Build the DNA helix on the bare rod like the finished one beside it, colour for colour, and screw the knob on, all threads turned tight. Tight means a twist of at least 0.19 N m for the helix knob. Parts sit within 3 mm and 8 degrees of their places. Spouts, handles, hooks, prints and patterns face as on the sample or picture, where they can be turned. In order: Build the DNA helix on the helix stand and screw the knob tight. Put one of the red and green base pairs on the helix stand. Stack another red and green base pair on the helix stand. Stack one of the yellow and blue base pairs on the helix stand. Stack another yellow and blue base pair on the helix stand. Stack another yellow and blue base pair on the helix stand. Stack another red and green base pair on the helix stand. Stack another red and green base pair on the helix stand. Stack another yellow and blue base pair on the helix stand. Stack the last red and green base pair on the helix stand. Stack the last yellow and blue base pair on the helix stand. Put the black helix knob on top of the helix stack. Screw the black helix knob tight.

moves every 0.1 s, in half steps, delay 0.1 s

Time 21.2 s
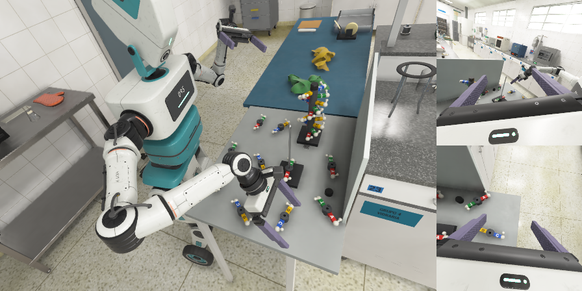C543 R521670333548585477456500410128e427606308 L511591472532507406414461468128e463655552

L500506493501502504500
L499508488500504507500e509502496
L499512483501504512500e517502492
L497516477502504513500e517500492
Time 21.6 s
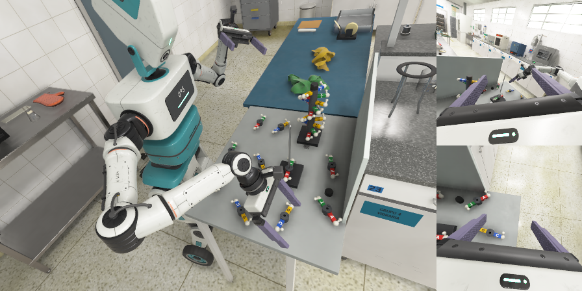C543 R521670333548585476456500410128e427606308 L510592470530509405415458469128e464655552

L497518472502506516500e518498491
L496522468505508519500e523496490
L495526464507508522500e526494491
L491530459508508524500e527494489
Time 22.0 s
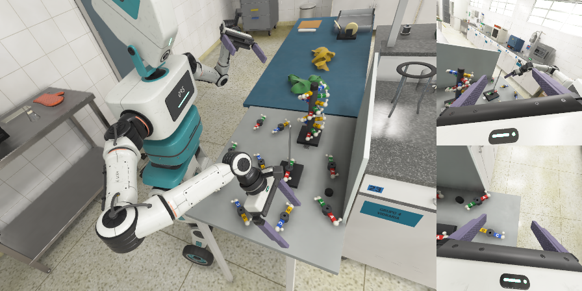C543 R522670333548585476456500410128e427606308 L510597464524515404420447472128e468655550

L487534457509508526500e529494488
L486536455511506527500e532494486
L485540454515506529500e536490485
L482544453517506529500e536486485
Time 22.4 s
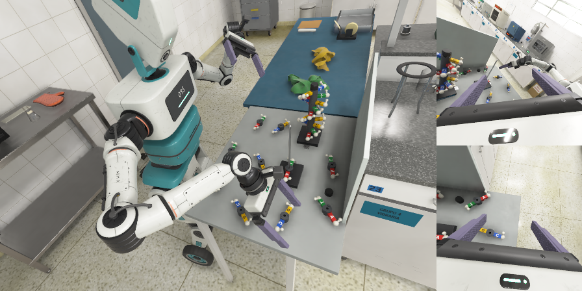C543 R521670333548585476456500410128e427606308 L507605454514526405430434471128e475653547

L478548454520504530500e536486485
L476552455520502530500e537484482
L476556458525500529500e538480484
L474558462527498529500e538476481
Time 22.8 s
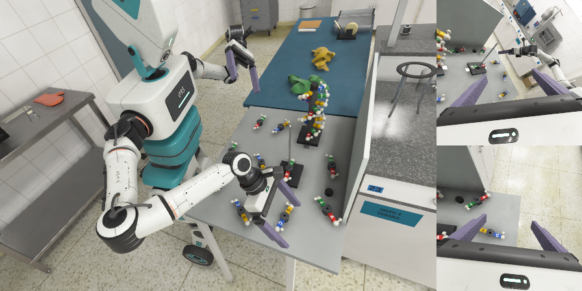C543 R521670333548585476456500410128e427606308 L502616444504543410446425462128e483650544

L473562468531496527500e538474481
L473566475532494526500
L475566481534490525500
L479568489536486521500e535464483
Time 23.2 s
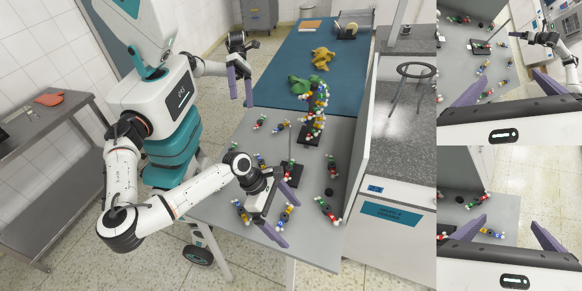C543 R521670333548585476456500410128e427606308 L496630437496563422464427442128e491645539

L482570496538482517500e533460487
L486570505538480514500e532460486
L492568513538478511500e531464484
L499566521538474507500e528460487
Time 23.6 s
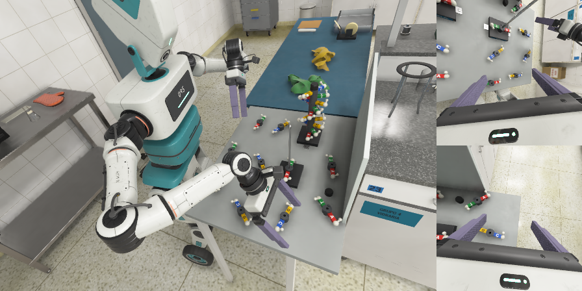C543 R521670333548585476456500410128e427606308 L493643436496580440479441422128e499636535

L502564529536472505500e523458490
L505560536536470501500e522458489
L513554543535470496500e520456490
L518548547532468493500e517456489
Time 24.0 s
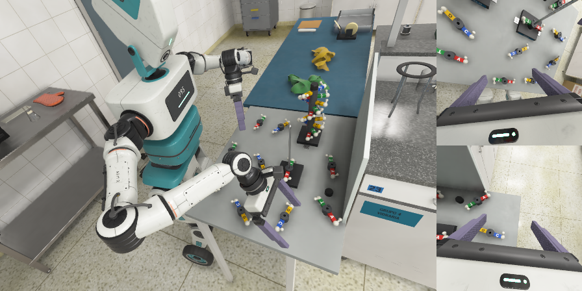C543 R521670333548585476456500410128e427606308 L494659444505595468502468405128e504628533

L522544551531468491500e514460492
L523538553529468488500e513460490
L525530556526468485500e511462494
L526524558524470485500e507462492
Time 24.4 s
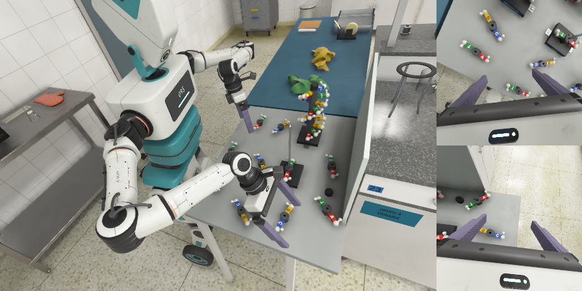C543 R522670333548585476456500410128e427606308 L499668455517598493525489404128e507618531

L528518557521472484500e505462496
L527514555519472483500e506464498
L526510553518474484500e504470495
L525504549515478484500e502472496
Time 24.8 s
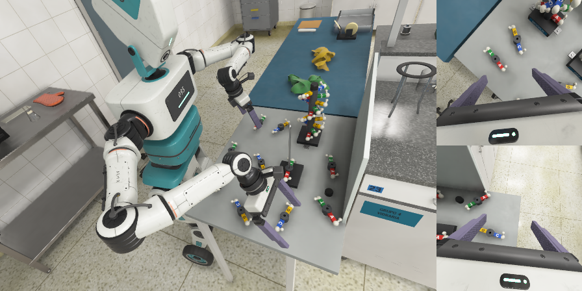C543 R521670333548585477456500410128e427606308 L505672468529595513545499410128e509610530

L524502545514480485500e502472499
L520500540511482484500e501478494
L518498537509484486500e500478497
L514498532509486488500e501482494
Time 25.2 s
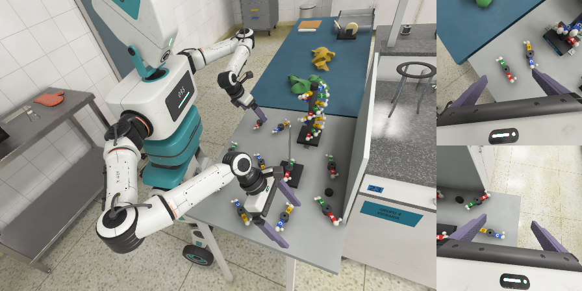C543 R521670333548585477456500410128e427606308 L509673476536590525556501417128e509605530

L511498524507490492500e500486500
L509498518505492494500e500492500
L507496512504494495500e501490502
L502500506
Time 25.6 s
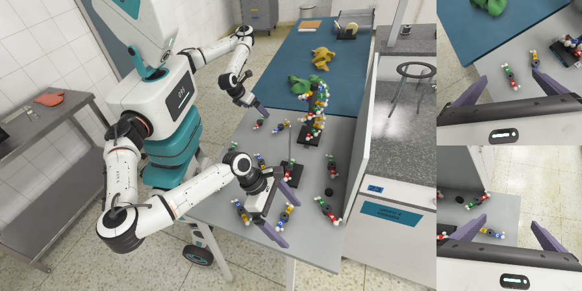C543 R522670333548585477456500410128e427606308 L512672482540586533563500423128e509601530

hold
L500500500
hold
hold
L500512500500500500460e502496499
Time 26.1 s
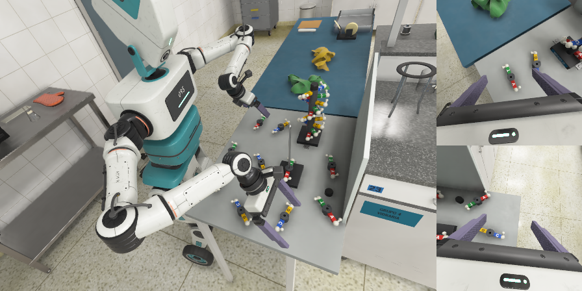C543 R521670333548585477456500410128e427606308 L512672483540585534564500423128e509601530

L502526499500500500460e504492492
L502538499500500500460e506502491
L500544497e506520488
L500538497500500500460e506520491
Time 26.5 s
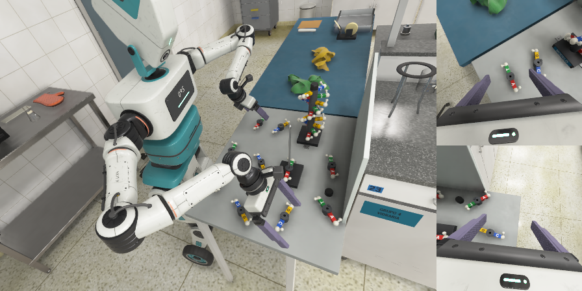C543 R521670333548585477456500410128e427606308 L513678483540585534564500423100e510600528

L500526500500500500460
L500514500499500498477
hold
hold
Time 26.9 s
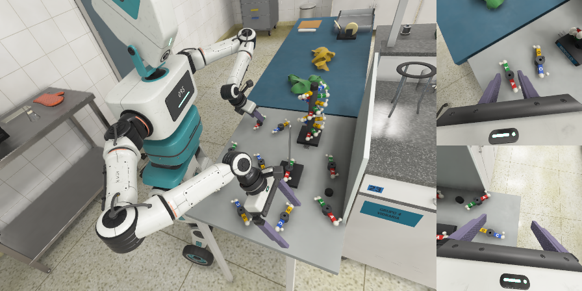C543 R521670333548585477456500410128e427606308 L513684482541585534564500423048e510604526

hold
L505518504
L509536508
L510542510
L509538508
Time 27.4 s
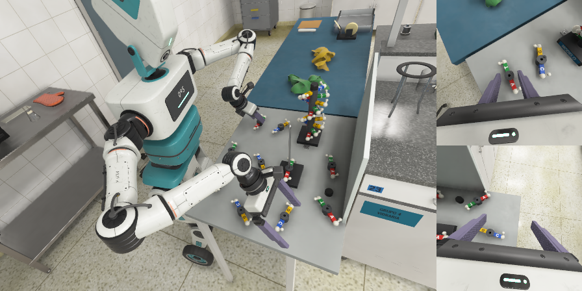C543 R521670333548585477456500410128e427606308 L514687483541585534564500423048e510606527

L506522505
L501508502
hold
L499500498500500500472
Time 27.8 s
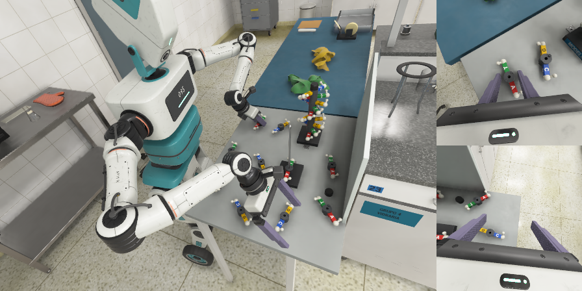C543 R521670333548585477456500410128e427606308 L515693484541585534564500423048e510609528

hold
hold
hold
hold
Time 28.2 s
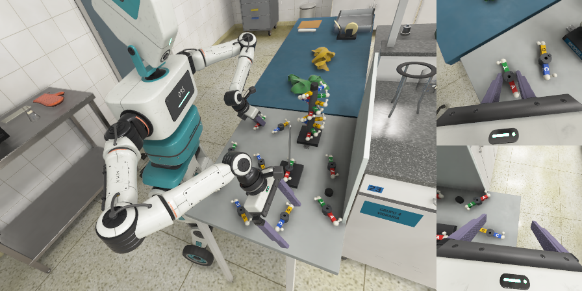C543 R521670333548585477456500410128e427606308 L515693484541585534564500423039e510609528

hold
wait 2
L500478500500500500490
L503454498500502500500
L507438482500514500500e498460504
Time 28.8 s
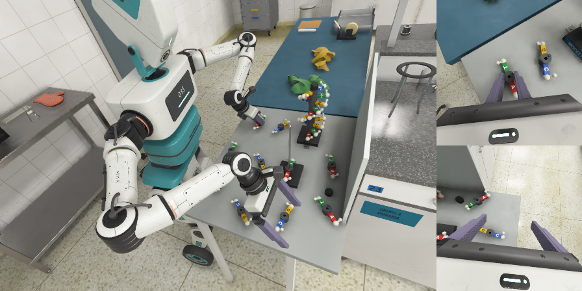C543 R522670333548585477456500410128e427606308 L515691484541585534564500423028e510608528

L510432467500526500500e499454496
L513440458500532500500e500458493
L515454454500536500500
L514462452500538500500
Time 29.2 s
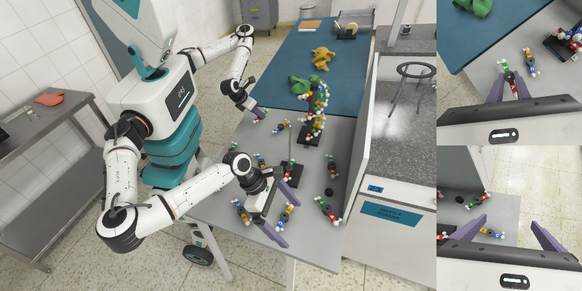C543 R521670333548585477456500410128e427606308 L517677478546585527551500414028e509599528

L515464451500538500500
L515464451500538500500
L514462452500538500500
L511462452500536500500
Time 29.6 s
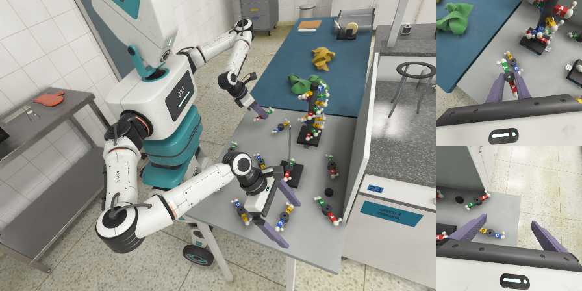C543 R521670333548585477456500410128e427606308 L520669467552585513524500403028e509594528

L513462450500536500500e493472508
L513464450500538500500
L512464453500538500500
L511464452497538500500
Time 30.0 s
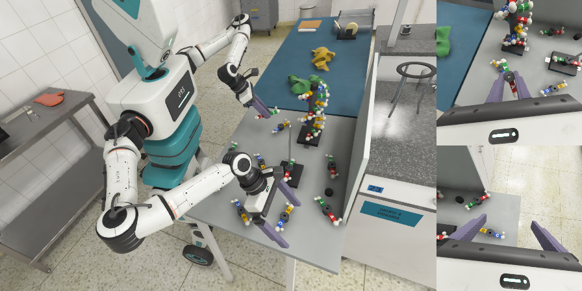C543 R521670333548585477456500410128e427606308 L523661456553585498495501400028e507589529

L511462452497538500500
L511462452500538500500
L510464450500538500500
L510462450500538500500
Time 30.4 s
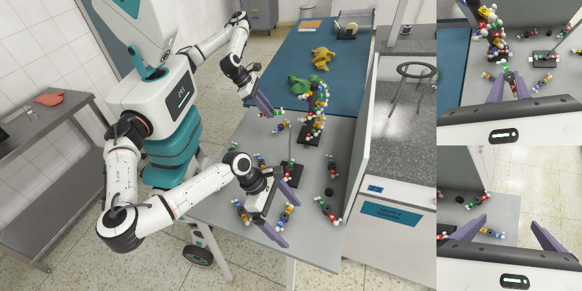C543 R521670333548585477456500410128e427606308 L525652446550585483467500406028e506586531

L509462453500538500500e496486501
L509464453500538500500
L508464451499536498500
L508464451497536500500
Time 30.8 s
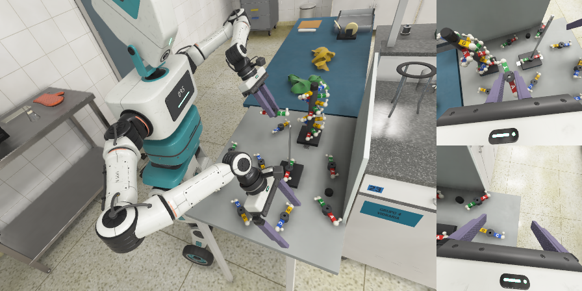C543 R521670333548585476456500410128e427606308 L527644435543585469441500419028e505584530

L508464454500538500500
L507464452500538500500
L507466452500538500500
L508466454500538500500
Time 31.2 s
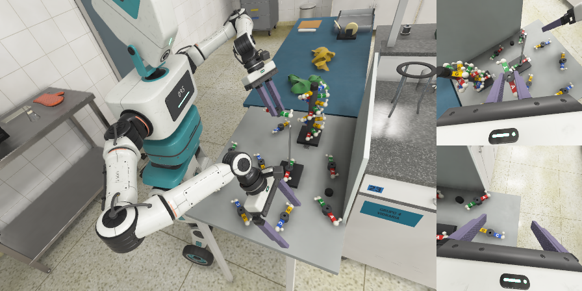C543 R521670333548585476456500410128e427606308 L529636424532585458421500439028e506583527

L507466452499538498500
L507468452499538498500
L507470452500538500500
L507470452500538500500
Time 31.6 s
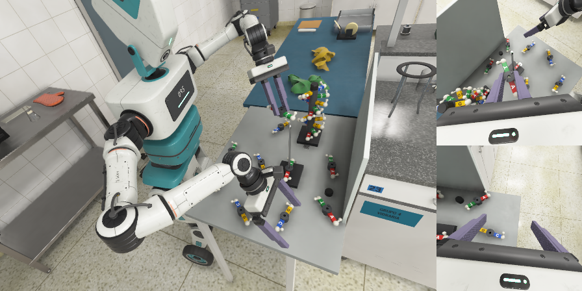C543 R521670333548585476456500410128e427606308 L530629414519585451407500464028e509584521

L508474451499538498500
L508484451499536498500
L508490451499534498500
L508496461500526500500
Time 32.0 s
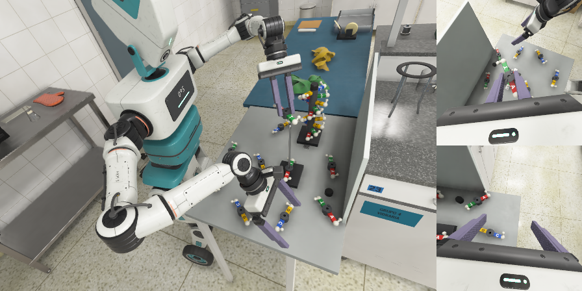C543 R521670333548585476456500410128e427606308 L532623403504585447400500492028e512585509

L507500472500518500500
L502500486
L499500496499502498500
hold
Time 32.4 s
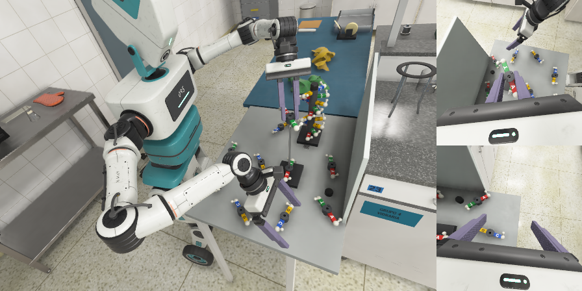C543 R522670333548585476456500410128e427606308 L533623397496585447400499506028e513587501

L501500502
hold
hold
L500514500
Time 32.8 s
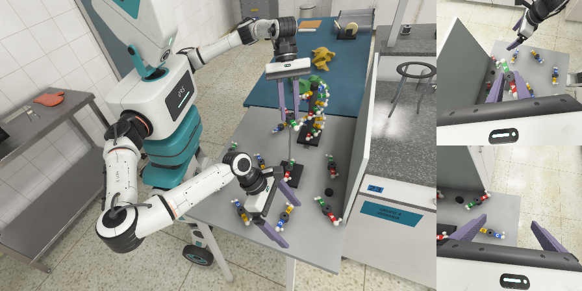C543 R522670333548585477456500410128e427606308 L533623397497585447400500507028e513587501

L500528500
L500540500e502512509
L498546501
L498564501
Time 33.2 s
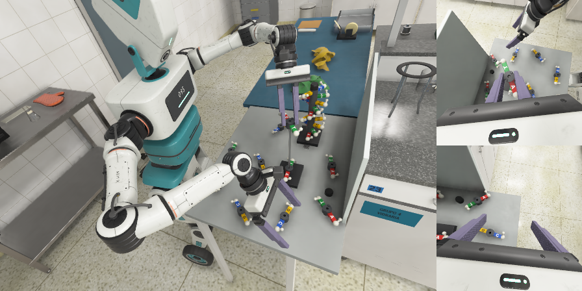C543 R521670333548585477456500410128e427606308 L533630397497585447400500506028e514589502

L500582500
L501592502
L501594502
L498594501
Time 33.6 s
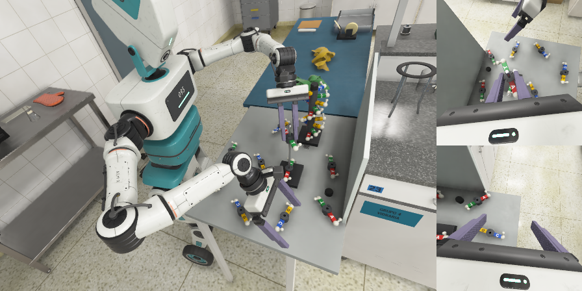C543 R521670333548585477456500410128e427606308 L533648397497585447400500507028e515596504

L498594501
L501594502
L501592502
L498578501
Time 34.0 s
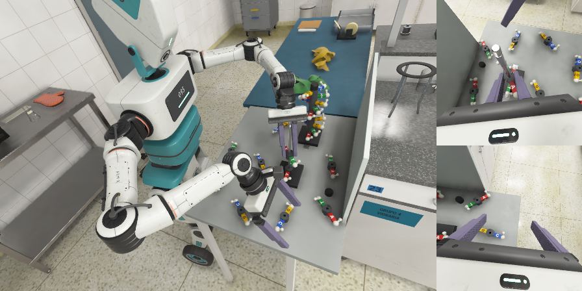C543 R521670333548585477456500410128e427606308 L533666397497585447400500506028e516607505

L498562501500500500500e499524496
L498540501
L501524502
L498512501
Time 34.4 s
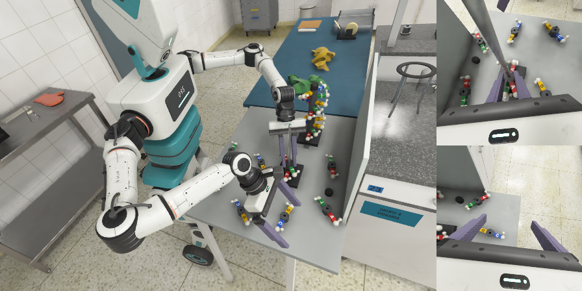C543 R522670333548585477456500410128e427606308 L533680397497584446400500507028e515613505

hold
hold
L500500500500500500500
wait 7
L500500500500500500518
hold
hold
hold
hold
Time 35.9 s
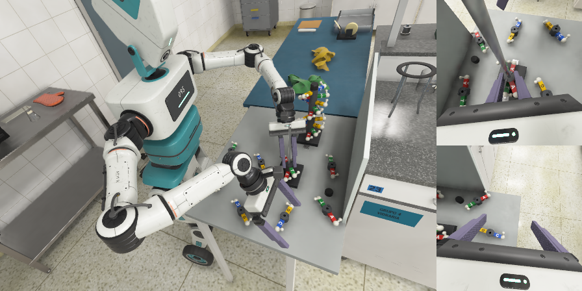C543 R521670333548585477456500410128e427606308 L533681397497584446400500507028e515614505

hold
L500496503
L500486513
L502470526
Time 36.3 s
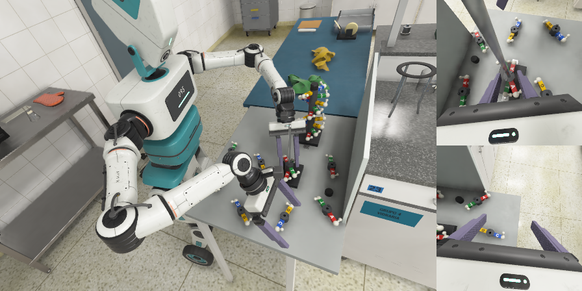C543 R521670333548585477456500410128e427606308 L533681397497584447400500507046e515614505

L503452543
L494446552501498502503
L469468549503492500500
L443500541503486500500
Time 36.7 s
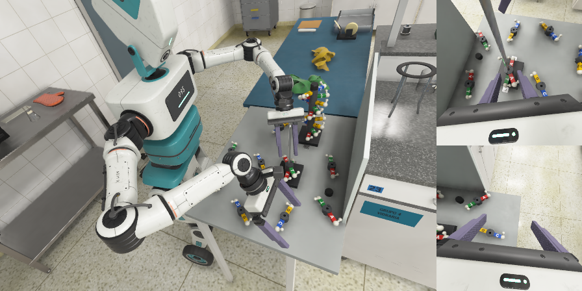C543 R522670333548585477456500410128e427606308 L533672405497584446400500506046e514609514

L430526533503482500500
L429542529504480502500
L431548525504480502500
L437544523503482500500
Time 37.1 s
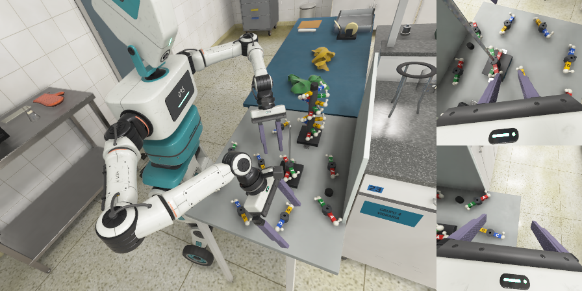C543 R521670333548585477456500410128e427606308 L519676413504586448400500493049e512608522

L451532517503486500500
L468520511501490502500e500504500
L484512505e500500497
hold
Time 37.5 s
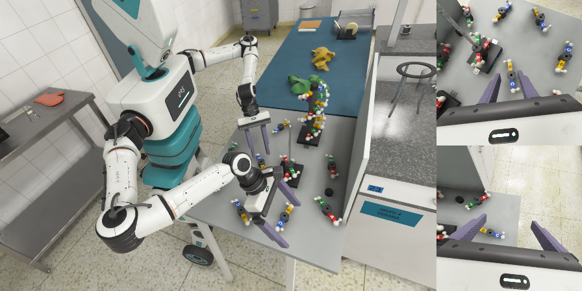C543 R521670333548585477456500410128e427606308 L508683417510586450402500482049e511611524

L500500500
hold
L502504499
L502522493
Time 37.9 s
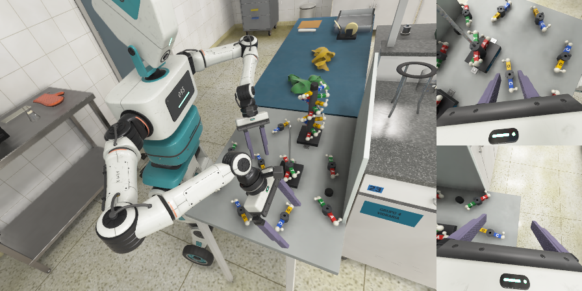C543 R521670333548585477456500410128e427606308 L507683417509586450402500481049e511611524

L503538488
L502542486
L500538487
L500522493
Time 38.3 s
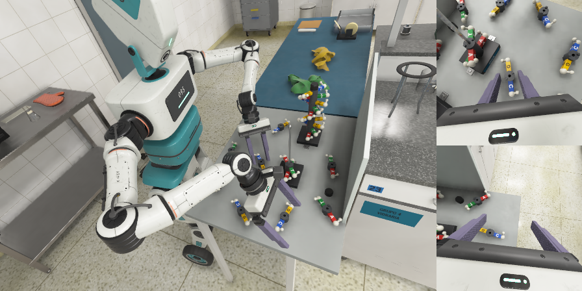C543 R521670333548585477456500410128e427606308 L508691415509586451402500482049e512615521

hold
hold
L500498500500500500471
hold
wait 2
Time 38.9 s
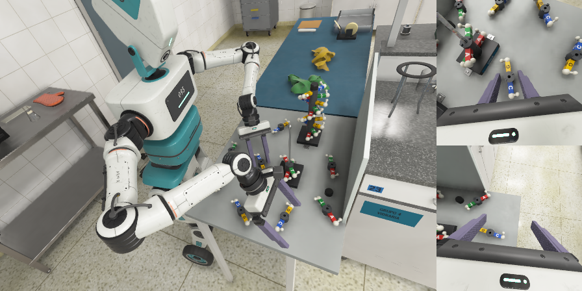C543 R521670333548585477456500410128e427606308 L508693414509586451402500481049e512617520

hold
hold
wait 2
L500478500
L502454499
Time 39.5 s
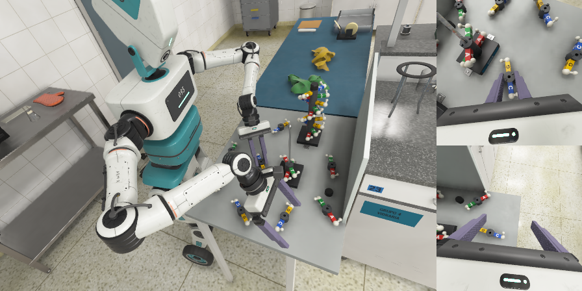C543 R521670333548585477456500410128e427606308 L508693414509586451402500481028e512617520

L508428491500494500500e505458494
L514408482500486500500e508446481
Re502500499 L519400473501480502500e510444467
L523402465501476502500e510448460
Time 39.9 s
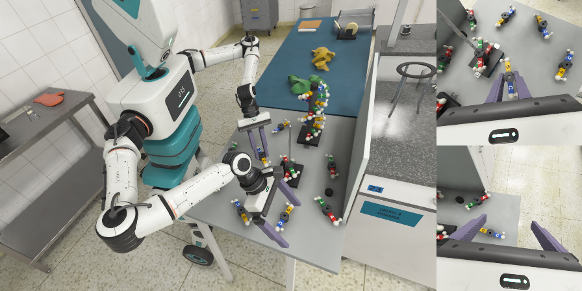C543 R522670333548585476456500410128e427606308 L509678412512586451403500476028e513608519

L527402462500474500500e507446457
L529402463499474498500e503444450
L529402463499474498500
L529404465500472500500
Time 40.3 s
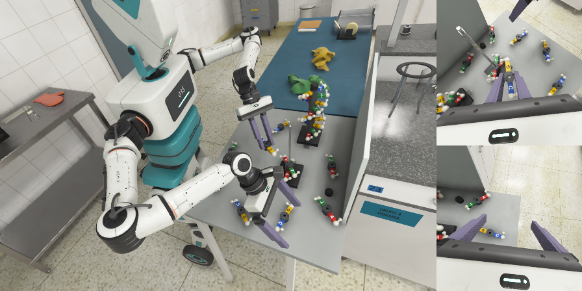C543 R522670333548585476456500410128e427606308 L515656404521587454409500459028e514596509

L532404466500472500500
L537404469500472500500
L546410478499472498500
L553424487499474498500
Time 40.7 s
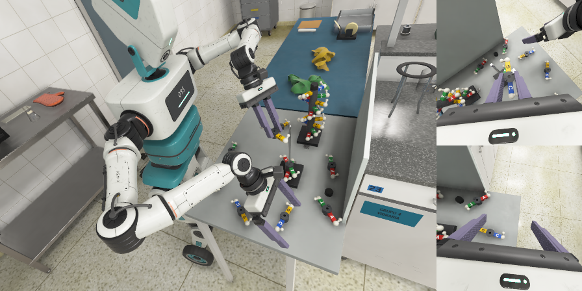C543 R521670333548585476456500410128e427606308 L522635397529587460420499440028e513584498

L553450500499480498500
L544476509499486498500
L526494508499492498500
hold
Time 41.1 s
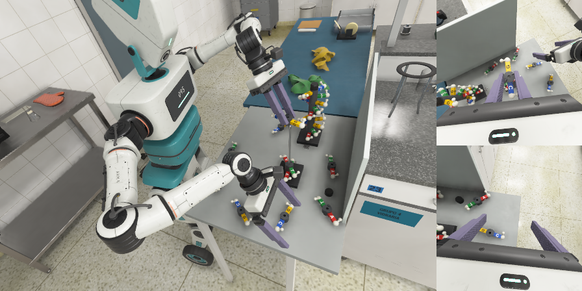C543 R522670333548585476456500410128e427606308 L533623396536587465430499428028e511579494

hold
hold
L498514501
L498530501
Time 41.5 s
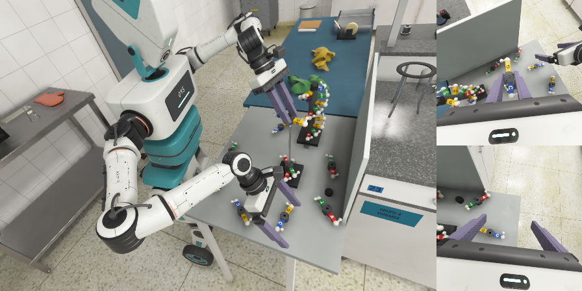C543 R521670333548585477456500410128e427606308 L534623397537586465431500427028e511579494

L500544500
L500552500
L500572500e507522502
L500590500e510532503
